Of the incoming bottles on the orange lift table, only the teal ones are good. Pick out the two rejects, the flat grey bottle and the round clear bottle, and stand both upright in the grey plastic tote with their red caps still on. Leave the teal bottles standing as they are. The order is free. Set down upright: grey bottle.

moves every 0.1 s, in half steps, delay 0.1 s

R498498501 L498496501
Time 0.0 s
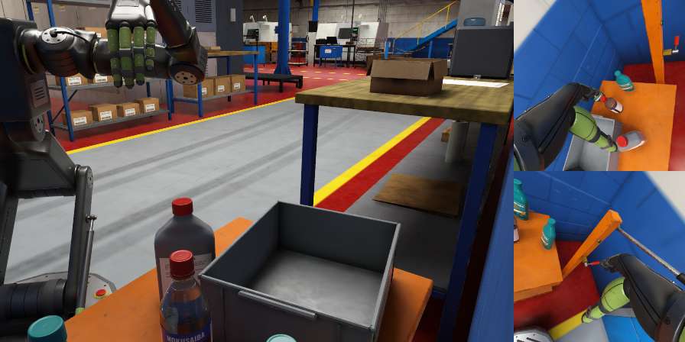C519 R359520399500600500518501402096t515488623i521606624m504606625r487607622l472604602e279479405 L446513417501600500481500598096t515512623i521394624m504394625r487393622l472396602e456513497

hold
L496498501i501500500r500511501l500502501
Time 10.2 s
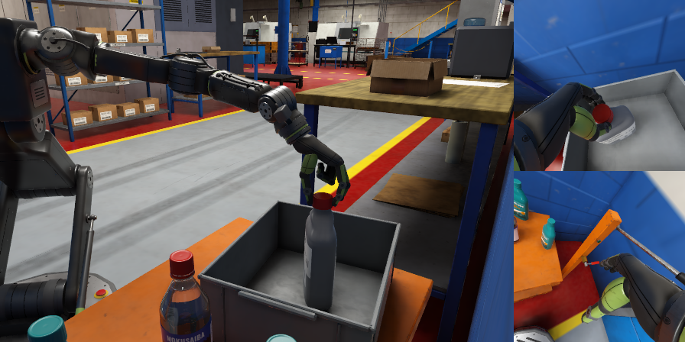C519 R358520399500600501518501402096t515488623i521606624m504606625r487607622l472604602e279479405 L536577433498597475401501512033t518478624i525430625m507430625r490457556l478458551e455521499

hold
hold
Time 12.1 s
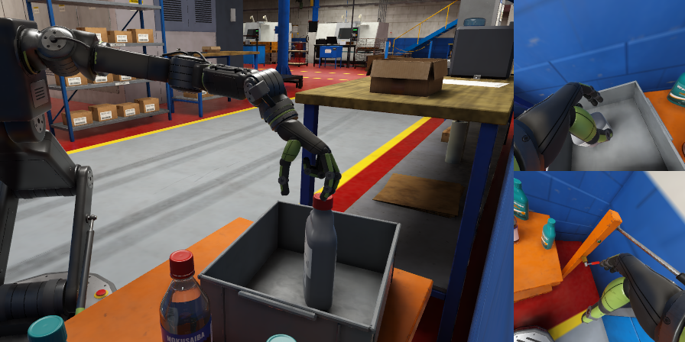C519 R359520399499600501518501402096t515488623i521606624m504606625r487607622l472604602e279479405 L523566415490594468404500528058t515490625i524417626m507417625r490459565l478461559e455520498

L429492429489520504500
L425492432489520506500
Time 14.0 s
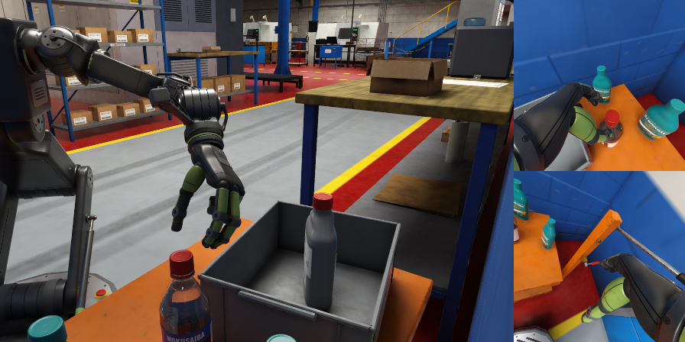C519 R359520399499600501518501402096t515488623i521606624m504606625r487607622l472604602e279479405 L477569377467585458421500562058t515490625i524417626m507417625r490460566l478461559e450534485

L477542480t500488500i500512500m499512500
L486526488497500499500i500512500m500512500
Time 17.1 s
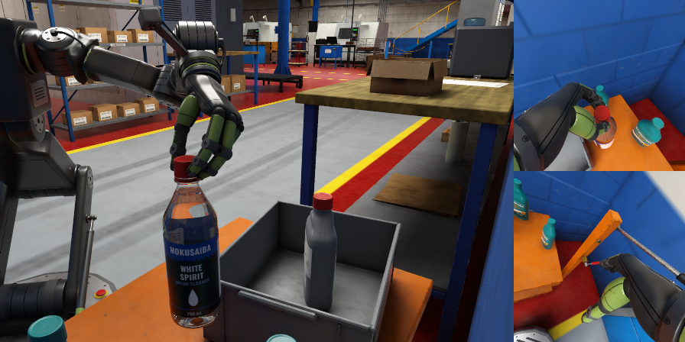C519 R359520399499600501518501402096t515488623i521606624m504606625r487607622l472604602e279479405 L479536375466585459422500563027t515475624i524433625m508432625r490457556l478458551e452525477

hold
L499490503
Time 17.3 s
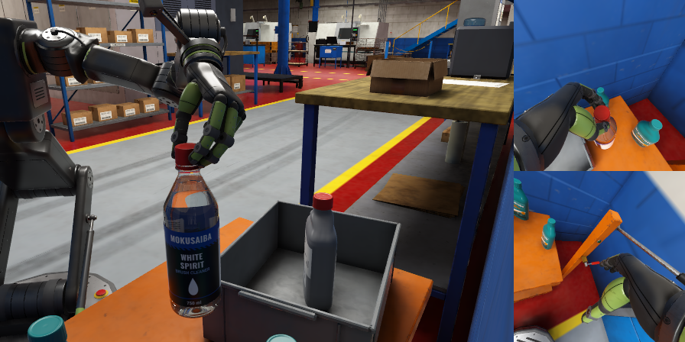C519 R359520399499600501518501402096t515488623i521606624m504606625r487607622l472604602e279479405 L479534375466585459422500563027t515475624i524433625m508432625r490457556l478458551e452524477

hold
hold
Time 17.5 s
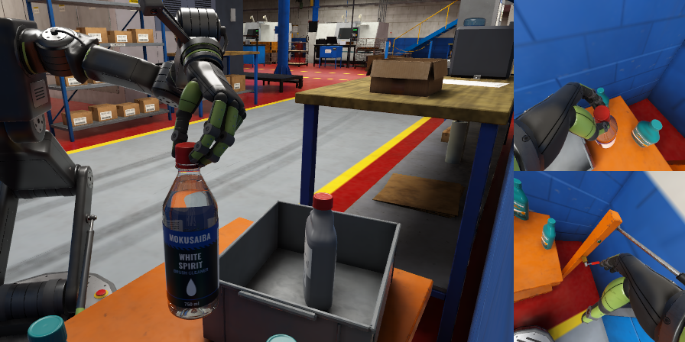C519 R359520399499600501518501402096t515488623i521606624m504606625r487607622l472604602e279479405 L479534375466585459422500563027t516475624i524433625m508432625r490457556l478458551e452524477

hold
hold
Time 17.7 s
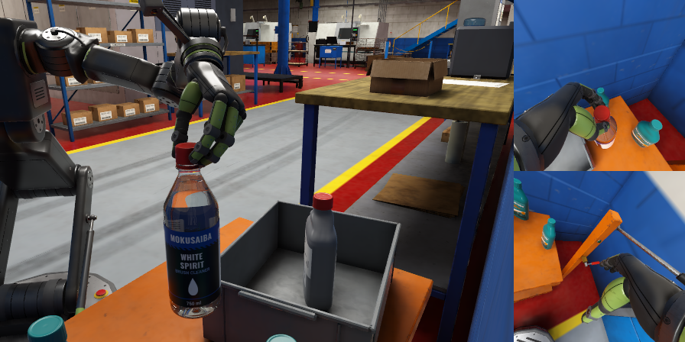C519 R359520399499600501518501402096t515488623i521606624m504606625r487607622l472604602e279479405 L479535375466585459422500563027t515475624i524433625m508432625r490457556l478458551e451524477

L497492503
hold
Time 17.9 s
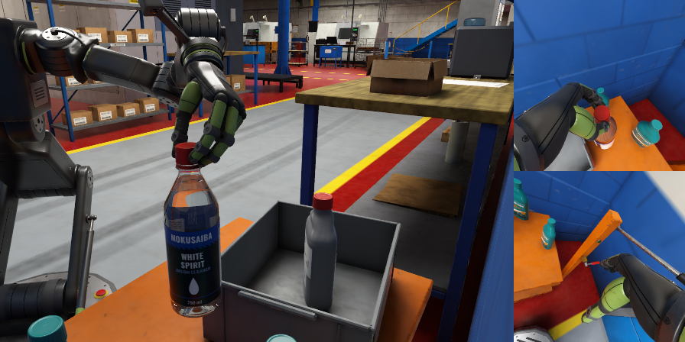C519 R359520399499600501518501402096t515488623i521606624m504606625r487607622l472604602e279479405 L479534375466585458422500563027t515475624i524433625m508432625r490457556l478458551e452524477

L497492503
hold
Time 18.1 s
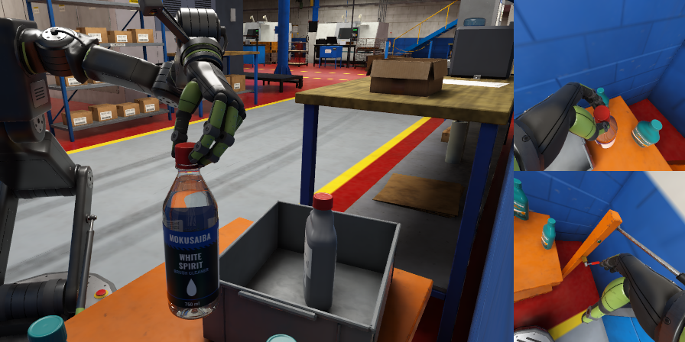C519 R359520399499600501518501402096t515488623i521606624m504606625r487607622l472604602e279479405 L479534375466585458422500563027t515475624i524433625m508432625r490457556l478458551e452524477

hold
L509488514
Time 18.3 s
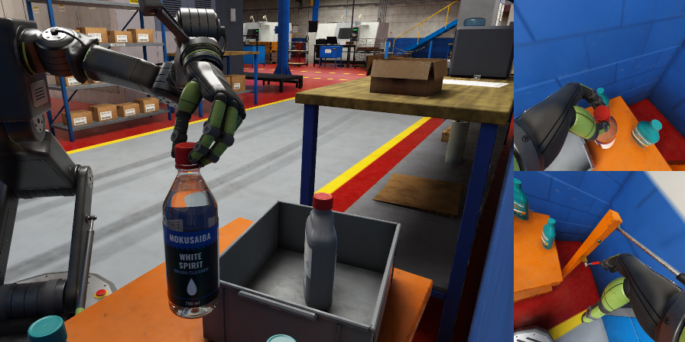C519 R359520399499600501518501402096t515488623i521606624m504606625r487607622l472604602e279479405 L479534375466585458422500563027t515475624i524433625m508432625r490457556l478458551e452524477

L521482525500502500500
L536478539
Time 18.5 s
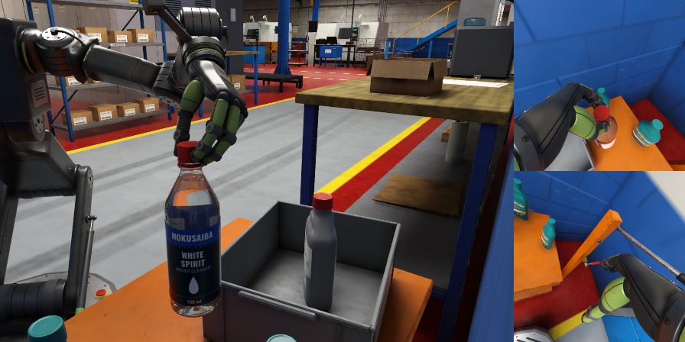C519 R359520399499600501518501402096t515488623i521606624m504606625r487607622l472604602e279479405 L481533377466585459422500563027t515475624i524433625m508432625r490457556l478458551e452523478

L547476548
L561476558e510478530
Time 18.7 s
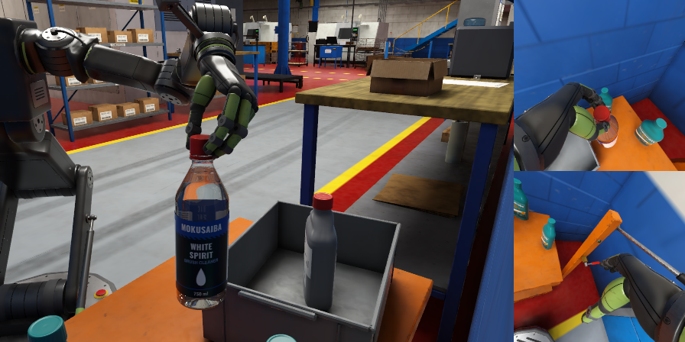C519 R359520399499600501518501402096t515488623i521606624m504606625r487607622l472604602e279479405 L485532380466585459423500563027t516475624i524433625m508432625r490457556l478458551e452523479

L572480565500502500500
L579490569
